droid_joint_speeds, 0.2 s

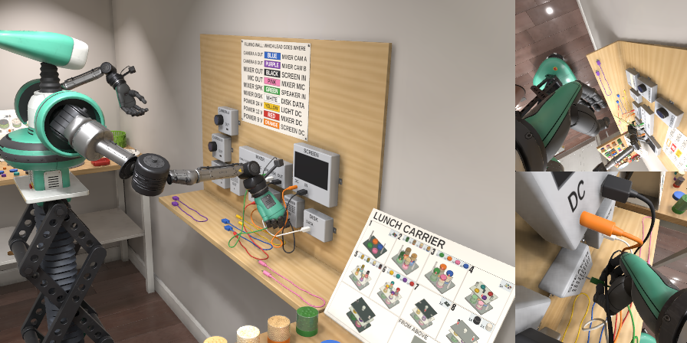R joints 47 54 -48 70 42 -66 116, 595 -468 97, 45 31 -84, 2 -94 -34, 0, tips 18 35 107, 18 55 109, 7 46 62, -10 44 56, -22 42 51. L joints -21 83 44 120 117 -75 134, 406 253 408, 35 -91 -21, -10 -25 96, 20, tips 15 -29 124, 21 -64 125, 4 -65 125, -12 -65 122, -28 -67 109. Torso joints 390. Base. Camera -318 -1782 737, 51 82 -28, 85 -53 1

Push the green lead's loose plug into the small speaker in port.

[0.08, -0.10, 0.00, -0.11, -0.03, -0.10, 0.04, 1.00, 0.000, 0.000, 0.000, 0.000, 0.000, 0.000, 0.000, 0.000, 0.000, 0.000, 0.000, 0.000, 0.000, 0.000, 0.000, 0.00, 0.01, -0.01, -0.01, 0.00, 0.01, -0.01, 0.79, 0.000, 0.000, 0.000, 0.000, 0.000, 0.000, 0.000, 0.000, 0.000, 0.000, 0.000, 0.000, 0.000, 0.000, 0.000, 0.000, 0.000, 0.000, 0.00]
